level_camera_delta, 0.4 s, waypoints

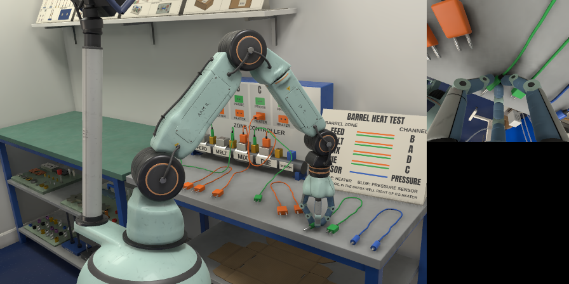R 268 628 1138, -5 100 -5, 73 0 -68, 10, tips 0 -16 146, 11 8 145, -8 6 144. Base. Camera 1443, -2 30 95, 100 7 0

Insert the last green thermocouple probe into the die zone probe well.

R500483499500500500490t500512494i495489495m499495499 B500500500
